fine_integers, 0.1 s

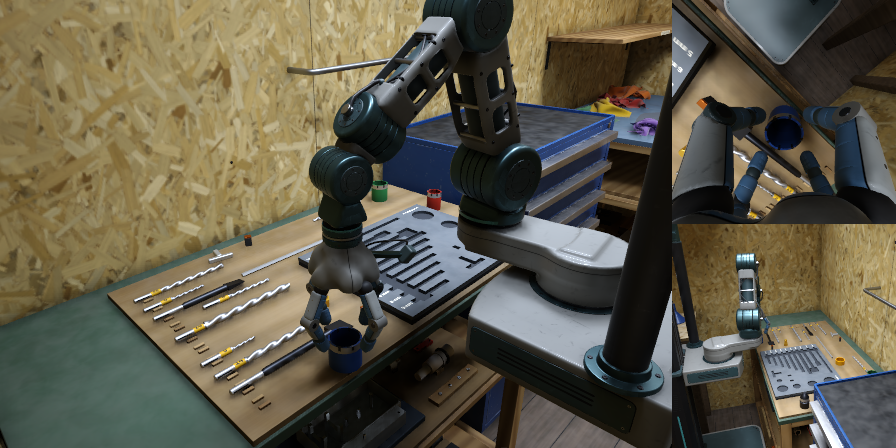R 298 307 82, 0 0 -100, 1 100 0, 72, tips 0 -45 157, 47 0 158, 0 46 158, -47 0 158. Base. Camera -178 757 567, 67 -62 -42, -69 -73 -3
29788,30731,8152,87,31399,-11,7217,0,-4493,15743,4671,0,15781,0,4624,15774,-4671,0,15781,0,0,0

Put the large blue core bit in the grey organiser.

29833,30767,6475,84,31394,2,7036,0,-4339,15694,4555,0,15775,0,4512,15769,-4555,0,15775,12,2,0
